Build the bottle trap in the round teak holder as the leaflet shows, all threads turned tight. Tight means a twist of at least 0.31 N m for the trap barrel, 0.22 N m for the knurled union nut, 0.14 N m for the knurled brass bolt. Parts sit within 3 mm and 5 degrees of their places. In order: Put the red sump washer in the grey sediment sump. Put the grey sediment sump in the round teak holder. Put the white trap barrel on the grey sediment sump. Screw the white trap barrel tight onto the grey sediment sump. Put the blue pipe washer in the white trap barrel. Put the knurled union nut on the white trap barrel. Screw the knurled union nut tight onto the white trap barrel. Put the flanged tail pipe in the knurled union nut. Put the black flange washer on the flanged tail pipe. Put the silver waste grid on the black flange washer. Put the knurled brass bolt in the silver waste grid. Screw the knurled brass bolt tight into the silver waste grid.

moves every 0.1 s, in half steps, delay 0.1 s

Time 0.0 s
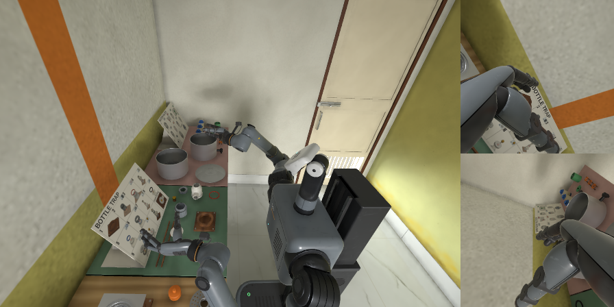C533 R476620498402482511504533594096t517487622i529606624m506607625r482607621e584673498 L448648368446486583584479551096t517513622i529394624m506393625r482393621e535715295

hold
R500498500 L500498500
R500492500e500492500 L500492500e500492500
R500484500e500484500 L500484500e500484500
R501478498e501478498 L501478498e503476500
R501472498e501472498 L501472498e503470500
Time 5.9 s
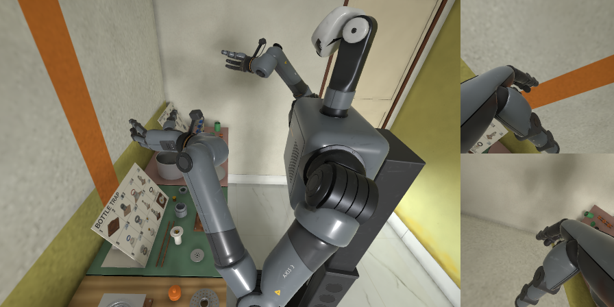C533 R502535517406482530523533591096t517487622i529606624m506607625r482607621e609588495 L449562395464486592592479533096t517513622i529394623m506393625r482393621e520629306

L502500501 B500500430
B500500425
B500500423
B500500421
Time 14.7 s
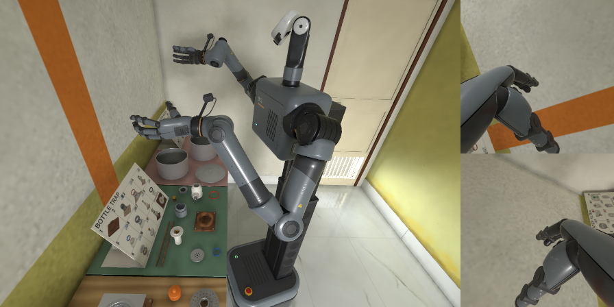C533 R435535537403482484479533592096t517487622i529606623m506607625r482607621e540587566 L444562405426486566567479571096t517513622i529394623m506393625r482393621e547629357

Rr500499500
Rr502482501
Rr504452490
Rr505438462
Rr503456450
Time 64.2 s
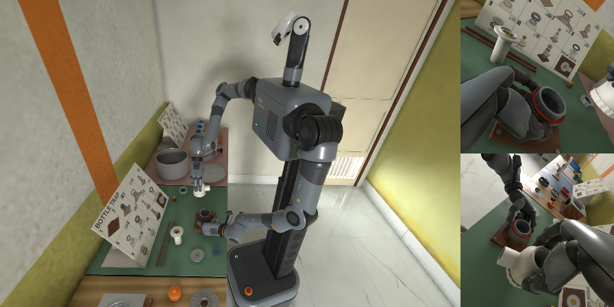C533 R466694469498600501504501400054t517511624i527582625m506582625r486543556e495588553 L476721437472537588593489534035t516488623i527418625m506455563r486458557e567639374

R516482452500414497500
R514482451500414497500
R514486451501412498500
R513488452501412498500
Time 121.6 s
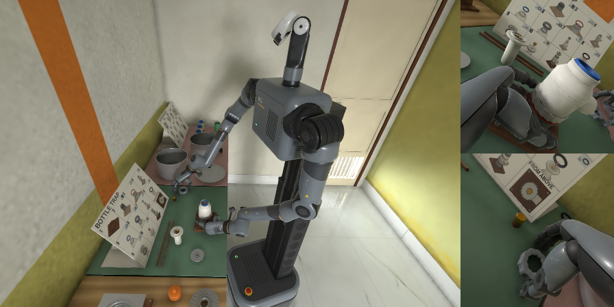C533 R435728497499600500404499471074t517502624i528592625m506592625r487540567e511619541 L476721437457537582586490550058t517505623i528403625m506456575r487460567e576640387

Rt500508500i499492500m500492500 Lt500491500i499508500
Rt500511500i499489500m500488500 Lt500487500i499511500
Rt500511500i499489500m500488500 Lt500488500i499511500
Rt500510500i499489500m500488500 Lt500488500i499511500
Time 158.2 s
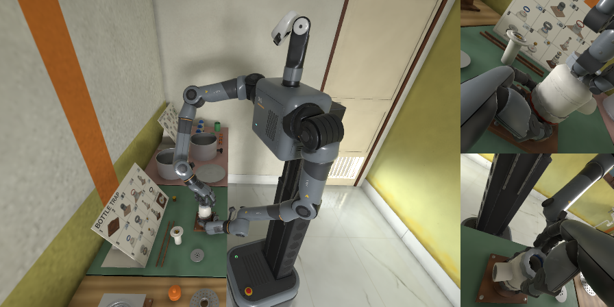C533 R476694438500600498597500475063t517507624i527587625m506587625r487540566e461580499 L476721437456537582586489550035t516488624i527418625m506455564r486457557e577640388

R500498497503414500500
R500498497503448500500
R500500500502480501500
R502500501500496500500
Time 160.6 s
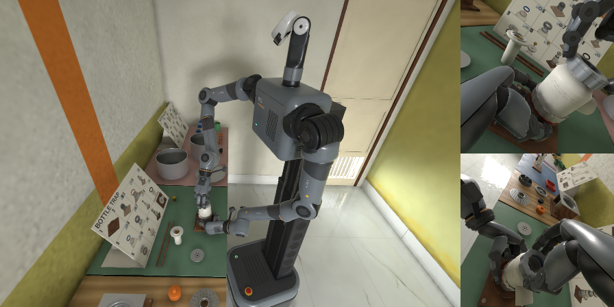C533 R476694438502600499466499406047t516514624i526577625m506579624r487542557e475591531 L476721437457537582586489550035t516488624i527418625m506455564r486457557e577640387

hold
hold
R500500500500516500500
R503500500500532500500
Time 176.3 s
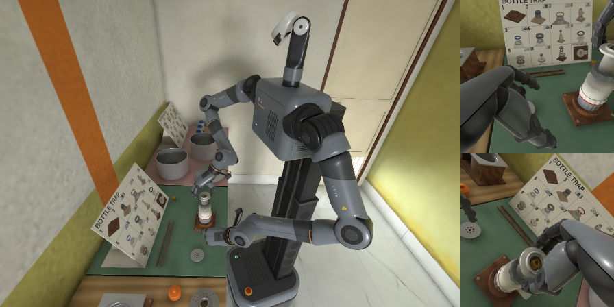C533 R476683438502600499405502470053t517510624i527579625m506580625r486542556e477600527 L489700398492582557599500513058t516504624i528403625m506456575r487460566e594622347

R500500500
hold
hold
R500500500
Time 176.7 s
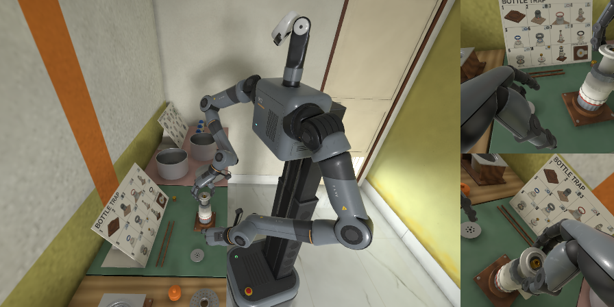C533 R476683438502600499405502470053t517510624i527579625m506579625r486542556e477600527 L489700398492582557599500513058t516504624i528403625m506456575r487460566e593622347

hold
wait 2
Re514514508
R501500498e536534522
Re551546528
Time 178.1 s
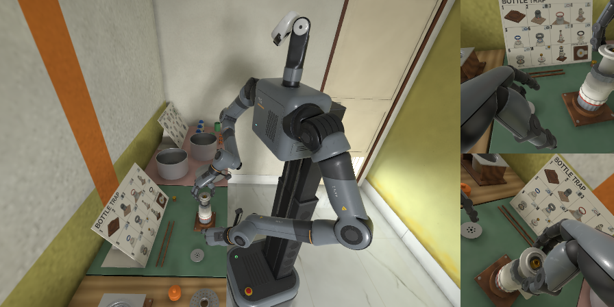C533 R476683438502600499405502470053t517510624i527579625m506579625r486542556e505621535 L489700398492582557599500513058t516504624i528403625m506456575r487460566e594622347

R500500497e583538489
Rt501514499i500493499m500494499e582534484 L500498500
Rt500506500i500497500m500497500e557522487 L500478500
Rt500499500i500501500m500501500 L500450500
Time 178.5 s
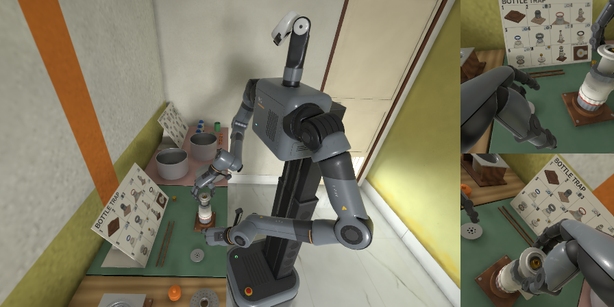C533 R476683438502600499404502470053t517510624i527579625m506579625r486542556e523629533 L489699398492582557599500513058t516504624i528403625m506456575r487460566e593622347

R500498500t500499500 L498424499
Rt500499500i500502500m500502500 L497408500
Rt500498500i500502500m500502500 L499402502
R500496500t500496500i500505500m500505500r500500501 L500408500
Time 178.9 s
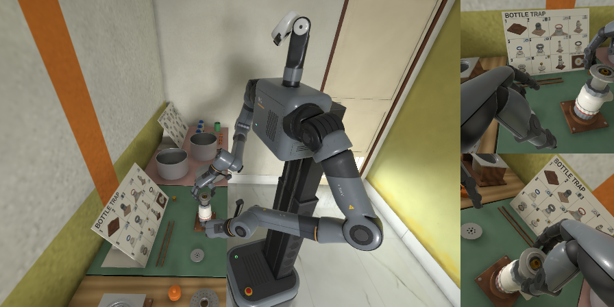C533 R476683438502600499404502471057t516508624i527581625m506581625r486542556e525630532 L489684398492582557599500513058t516504624i528403625m506456575r487460566e597617343

R500476500t501491500i501510500m500511500r500499505 L500416500
R500454503t501494500m500509500 L499428502
R508452533497498508500t500497500r500499505 L499442502
R513462572495496516500r500499505 L497454500
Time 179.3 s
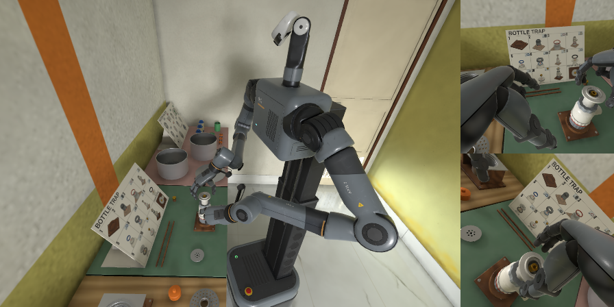C533 R476678438502600499404501471073t517501624i528590625m506590625r487541560e525630532 L489666398492582557599500513058t516504624i528403625m506456575r487460566e598610338

R502472601492494527500r500499505 L500472503
R479478614491494536500e541396608
R456484612491492538500r500500502e527390590
R437490601492492537500e519404564
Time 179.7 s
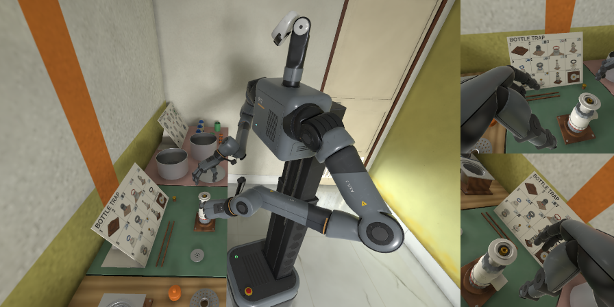C533 R474671457483598494407482468074t517501624i528591625m506592625r487540566e534614552 L489660398492582557599500513058t516504624i528403625m506456575r487460566e598607336

R422494591494492531500e510426543
R411496586496492525500e502446527
R405498581497494520500e494466515
R401498576499494514500
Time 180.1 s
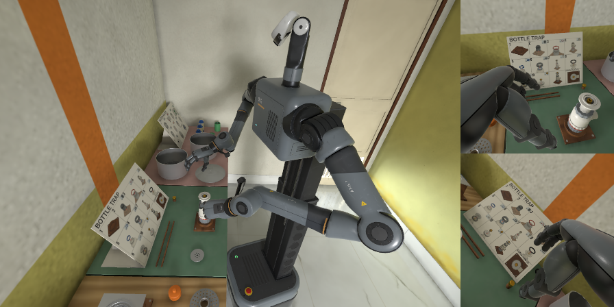C533 R458668477461591488416460463074t516501624i528591625m506592625r487540566e536597563 L489660398492582557599500513058t516504624i528403625m506456575r487460566e598607336

R395498571501494508500
R389496562502494504500e471504496
R387496555504494498500e453506492
R383496550506494492500
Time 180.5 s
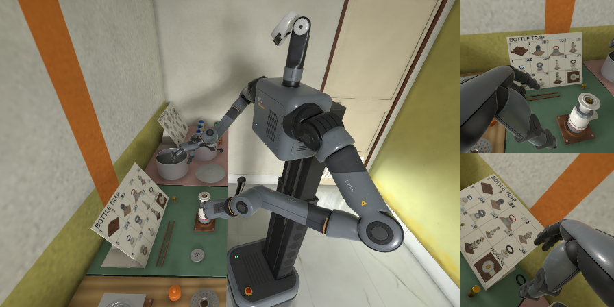C533 R435668492455588486421454459074t516501624i528591625m506592625r487540566e531596563 L489660398492582557599500513058t516504624i528403625m506456575r487460566e598607336

R380498543508494483500
R378498536508494479500
R382494527510496477500
R395496517511496476500
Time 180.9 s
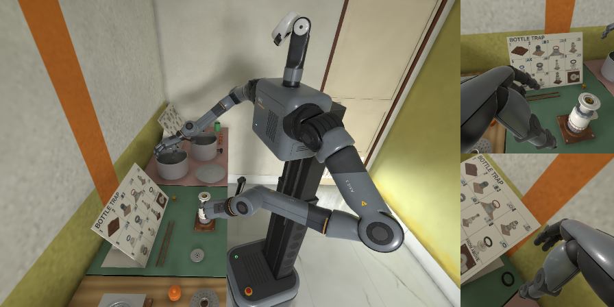C533 R410668502466593488419465453074t516501624i528591625m506592625r487540566e513594560 L489660398492582557599500513058t516504624i528403625m506456575r487460566e598608336

R400494510511496476500e395474447
R404494495510496473500e403496430
R410494480510496473500
R423494470510498477500
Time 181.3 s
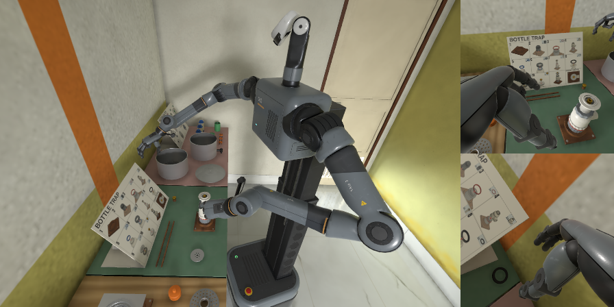C533 R389668503485599494416484448074t516501624i528591625m506592625r487540566e490589548 L489660398492582557599500513058t516504624i528403625m506456575r487460566e598607336

R440496463508500483500
R458496463506500489500
R474496471504500495500
R489498484501500498500
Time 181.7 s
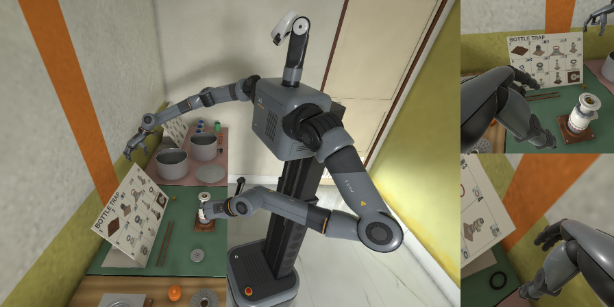C533 R375668496500600498416499446074t516501624i528591625m506592625r487540566e475590531 L489660398492582557599500513058t516504624i528403625m506456575r487460566e598607336

L502498501
hold
hold
hold
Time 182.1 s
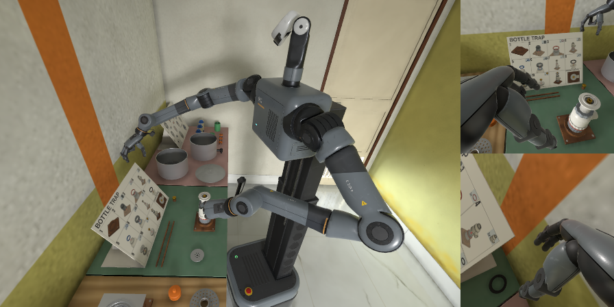C533 R374667494501600499416500446074t516501624i528591625m506592625r487540566e473591528 L489660398492582557599500513058t516504624i528403625m506456575r487460566e598607336

hold
R500502500 L500504500
R502510501e500512500 L502512501e500510497
R500522500e500524503 L502522501e498522496
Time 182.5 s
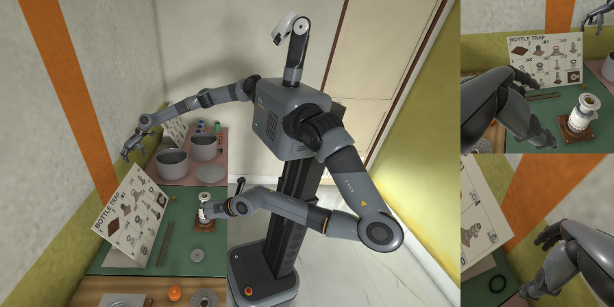C533 R374668494501600499416500446074t516501624i528591625m506592625r487540566e473591528 L489660398492582557599500513058t516504624i528403625m506456575r487460566e598607336

R500534500e500534503 L500532500e500534497
R498540499e500540500 L498540499e500540500
R500550500e501546496 L498548499e500544503
R500552500e499548494 L500552500e500546503
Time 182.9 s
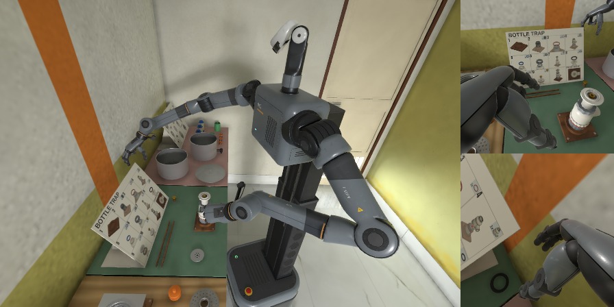C533 R374674494501600499416500447074t516501624i528591625m506592625r487540566e473598528 L489667398492582557599500513058t516504624i528403625m506456575r487460566e598614335

R500546500e500546497 L500548500e500544503
R501542498e501544498 L500544500e502542501
R500538500e500538500 L500538500e500538500
R500536500e499536502 L500536500e501538498
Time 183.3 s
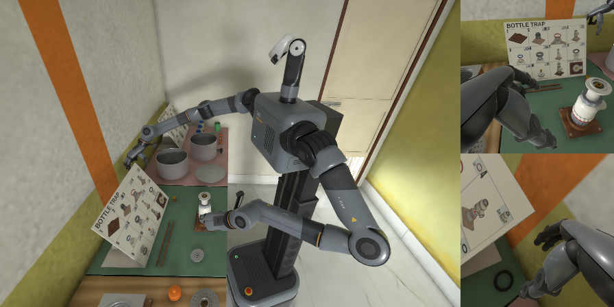C533 R374685494501600499416500447074t516501624i528591625m506592625r487540566e473608527 L489678398492582557599500513058t516504624i528403625m506456575r487460566e598624336

R500538500e500538503 L500538500e501540498
R500542500e500542500 L501542498e500542500
R500540500e500542500 L500540500e501540498
R500540500e500542500 L500540500e500540500
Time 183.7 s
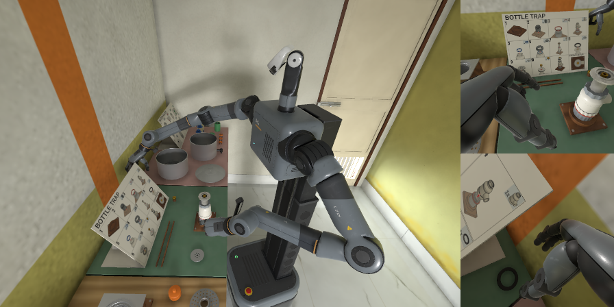C533 R374694494501600499416500447074t516501624i528591625m506592625r487540566e473616527 L489686398492582557599500513058t516504624i528403625m506456575r487460566e598633336

R500538500e500540500 L500538500e500540500
R500540500e500540500 L500540500e500540500
R500540500e500540500 L500540500e500540500
R500542500e500542500 L500542500e500542500
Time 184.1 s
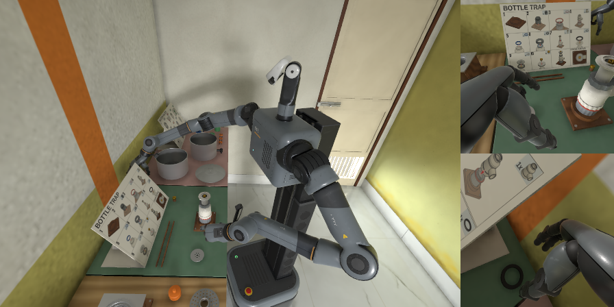C533 R374702494501600499416500446074t516501624i528591625m506592625r487540566e473625527 L489695398492582557599500513058t516504624i528403625m506456575r487460566e598641336

R501540498e500540503 L500540500e500540500
R500538500e500540503 L500540500e500540500
R502540501e500542500 L502540501e500540500
R502540501e500540500 L502538501e500538500
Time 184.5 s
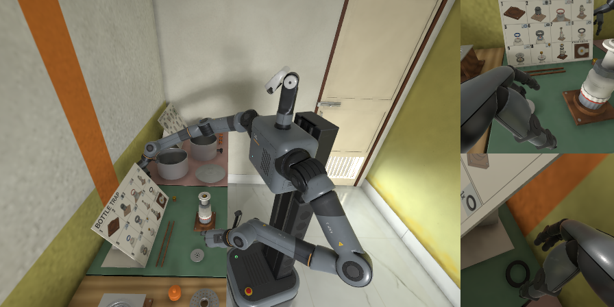C533 R374711494501600499415500447074t516501624i528591625m506592625r487540566e473634527 L489704398492582557599500513058t516504624i528403625m506456575r487460566e598650336

R500538500e500538500 L500538500e500538500
R500536500e499536502 L501536498e501538498
R500528500e500532507 L500528500e501536496
R500518500e501524506 L500520500e500526497
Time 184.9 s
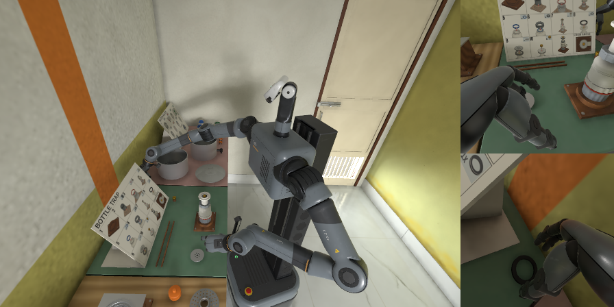C533 R374720494501600499416500446074t516501624i528591625m506592625r487540566e473643527 L489712398492582557599500513058t516504624i528403625m506456575r487460566e598659336

R500508500e499510502 Le500512497
Re500502500
hold
hold
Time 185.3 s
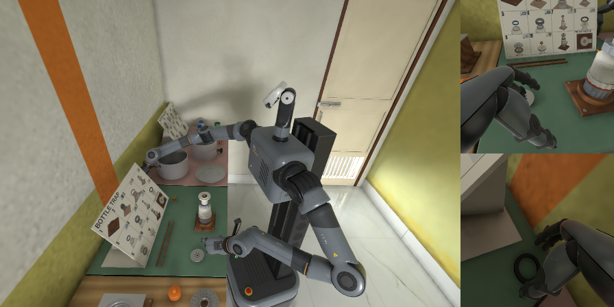C533 R374722494501600499416500446074t516501624i528591625m506592625r487540566e473646528 L489715398492582557599500513058t516504624i528403625m506456575r487460566e598662335

hold
Ri500498500m500499500
R499504502t500506500i499493500m500493500
R497508500t500511500i499488500m500488500
R496510499t500511500i499490500m500489500
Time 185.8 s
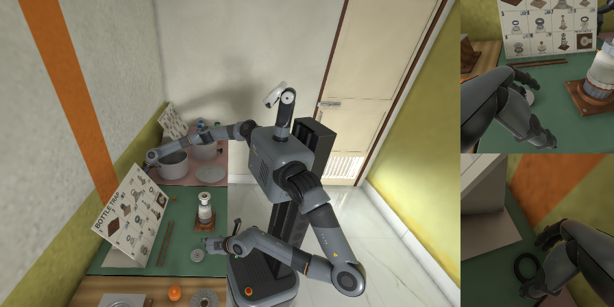C533 R374723494501600499416500446067t517504624i527587625m506588625r487540566e473646528 L489715398492582557599500513058t516504624i528403625m506456575r487460566e598662335

R496510499500500503500t500509500i500495500m500495500
R496510499t500503500i500498500m500497500
R497512500t500502500
R499512502i500498500m500497499
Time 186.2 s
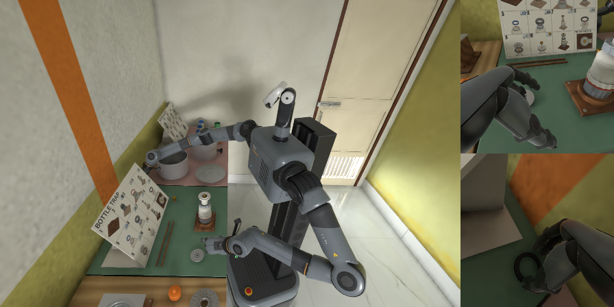C533 R373725494500600499415499447050t517513624i527580625m506580625r487540566e473648526 L489715398492582557599500513058t516504624i528403625m506456575r487460566e598662335

R500512500t500499500i500499500m500500499
R499512502t500501500
R500512500m500501500
R500512500
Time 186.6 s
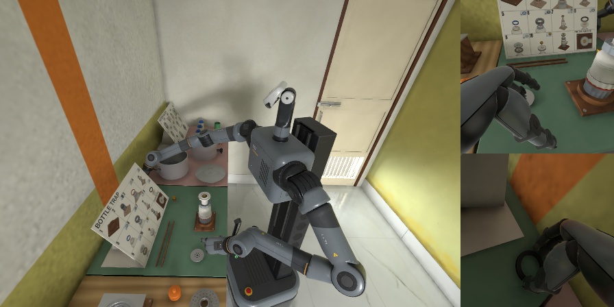C533 R373728494500600499415499447049t517514624i526578625m506579624r487540566e472649524 L489715398492582557599500513058t516504624i528403625m506456575r487460566e598662335

R500510500
R500498500
hold
hold
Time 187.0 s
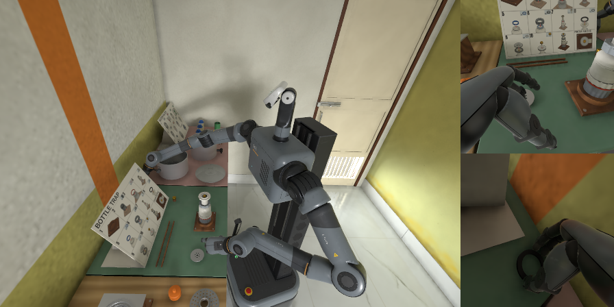C533 R373728494500600499415499447048t516514624i526579625m506579624r487540566e472650523 L489715398492582557599500513058t516504624i528403625m506456575r487460566e598662335

hold
hold
hold
Rt500505500i500496500m500496501
Rt500510500i499490500m500490501
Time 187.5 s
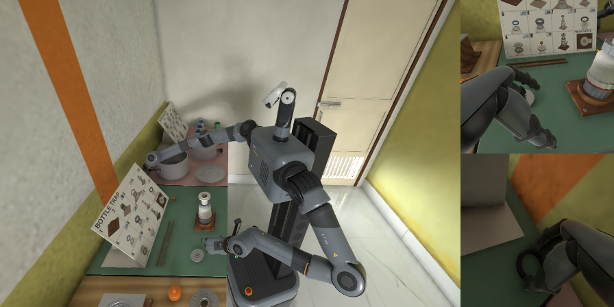C533 R373728494500600499415499447048t517515624i526579625m506579624r487540566e472650523 L489715398492582557599500513058t516504624i528403625m506456575r487460566e598662335

Rt500504500i500498500m500499500
R502502501t501506499i500498500m500498499r500500498
R502504501t501510498i500498499m500497498r500500497
hold
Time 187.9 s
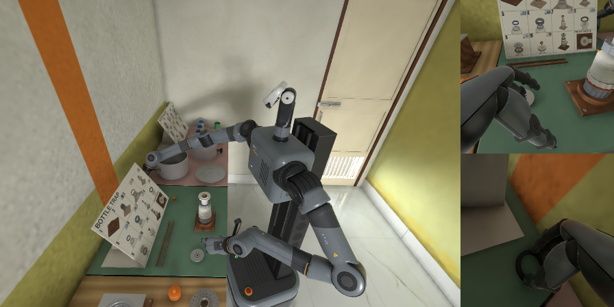C533 R373728494500600499415499447040t516519624i526574625m506576625r487540566e472650523 L489715398492582557599500513058t516504624i528403625m506456575r487460566e598662335

Rr500500497
Rr500500497
hold
Rr500500497
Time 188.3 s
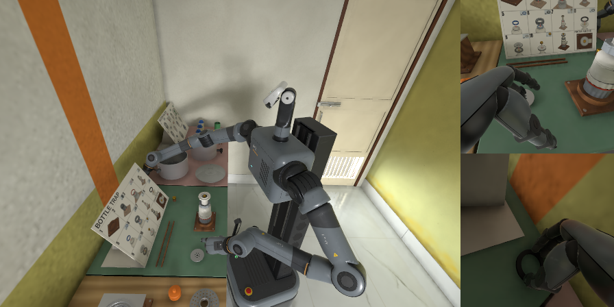C533 R373728494500600499415499447040t517519624i526574624m506577625r487541562e472650523 L489715398492582557599500513058t516504624i528403625m506456575r487460566e598662335

hold
R500502500 L500498500
R500496500r500501498e500494500 L500492500e500492500
R500484500e500482500 L500482500e500482500
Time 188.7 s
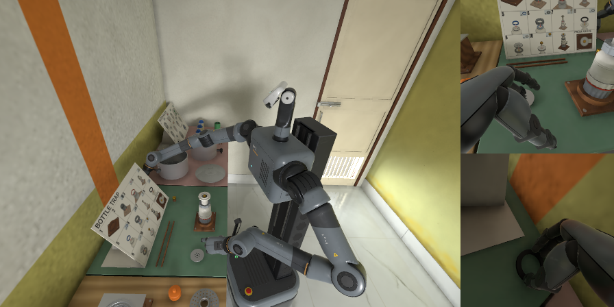C533 R373728494500600499415499447040t517519624i526574624m506577625r487541559e472650524 L489714398492582557599500513058t516504624i528403625m506456575r487460566e598662335

R500470500e501472498 L500472500e500472500
R501460498r500501498e500462500 L500464500e500462500
R501454498e499456502 L500456500e500458500
R500446500e500452507 L500448500e500454497
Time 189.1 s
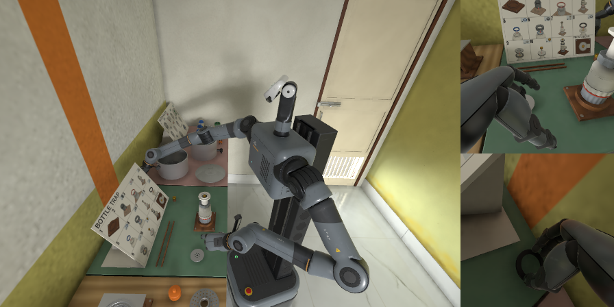C533 R373721494500600499415499447040t516519624i526574624m506577625r487542557e473644524 L489707398492582557599500513058t516504624i528403625m506456575r487460566e598656335

R500450500e501452506 L500448500e500454497
R500456500e499456502 L500454500e500456500
R500458500e500458500 L502458501e500458500
R500460500e500460497 L500462500e500460500
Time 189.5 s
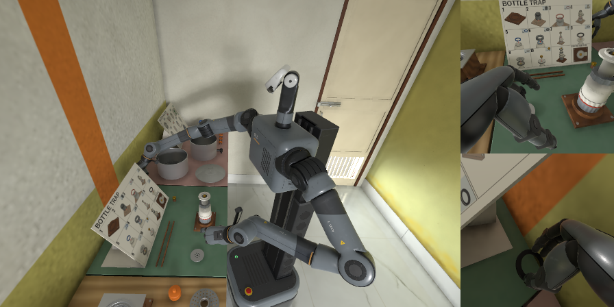C533 R373710494500600499415499447040t516519624i526574624m506577625r486542556e472634525 L489697398492582557599500513058t516504624i528403625m506456575r487460566e598646335

R500460500e500460497 L500462500e500460500
R500458500e500458500 L500458500e500458500
R500458500e500458503 L500456500e500458500
R500458500e500460500 L500458500e500460500
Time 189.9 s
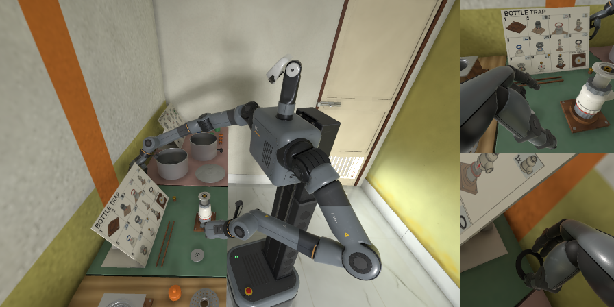C533 R373701494500600499415499447040t516519624i526574624m506577625r486542556e472625524 L489688398492582557599500513058t516504624i528403625m506456575r487460566e598637335

R500462500e501462498 L500464500e502462501
R500460500e500460500 L500462500e500460500
R500462500e500460500 L500462500e500460500
R500460500e500460500 L500460500e500460500
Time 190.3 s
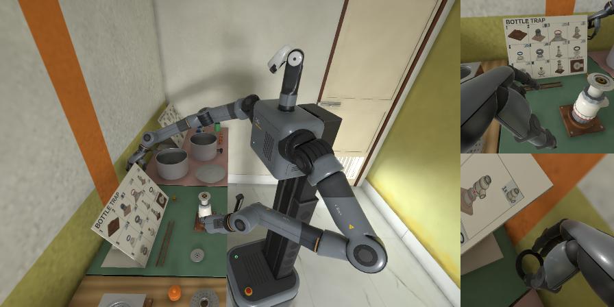C533 R373693494500600499415499447040t516519624i526574624m506577625r486542556e472616524 L489679398492582557599500513058t516504624i528403625m506456575r487460566e598629335

R500460500e500462500 L502460501e502460501
R500462500e500462500 L502462501e502460501
R502462501e500460500 L500460500e500460500
R500458500e500460500 L500460500e500460500
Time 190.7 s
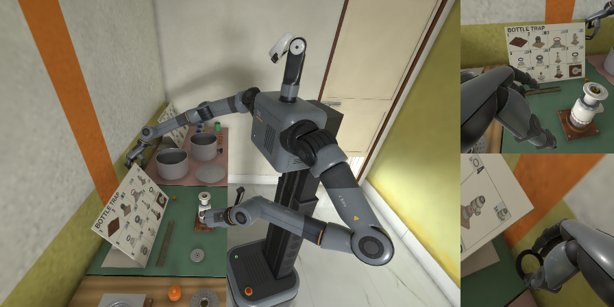C533 R373684494500600499415499447040t516519624i526574624m506577625r486542556e472608524 L489671398492582557599500513058t516504624i528403625m506456575r487460566e598620335

R500458500e500460500 L500458500e500460500
R501460498e500460500 L500460500e500460500
R500466500e501464496 L500466500e500462503
R500476500e500472490 L500476500e499468504
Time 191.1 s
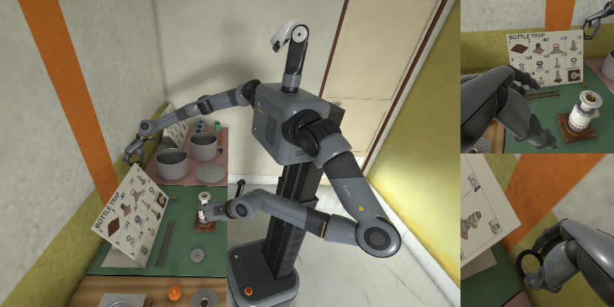C533 R373675494500600499415499447040t516519624i526574624m506577625r486542556e472599524 L489662398492582557599500513058t516504624i528403625m506456575r487460566e598611335

R500488500e499484494 L500486500e500480503
hold
hold
hold
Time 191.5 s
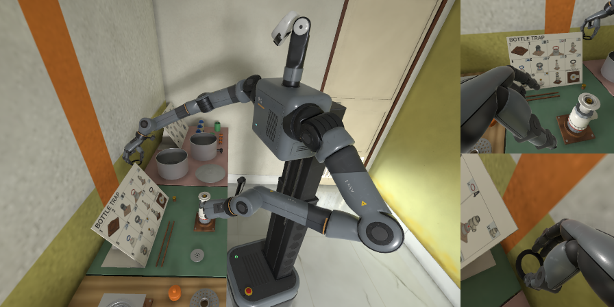C533 R373673494500600499415499447040t516519624i526574624m506577625r486542556e472595523 L489660398492582557599500513058t516504624i528403625m506456575r487460566e598607335

hold
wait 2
Re495484504
Re492474504
R502498501e491474506
